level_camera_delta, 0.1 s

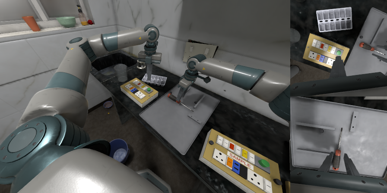R 245 481 469, -4 100 5, -72 0 -70, 44. L 27 378 553, 0 100 0, 96 0 -27, 0. Base. Camera 1387, 0 71 70, 100 0 0

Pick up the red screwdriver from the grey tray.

R502523502 L500500500500500500501 B500500500
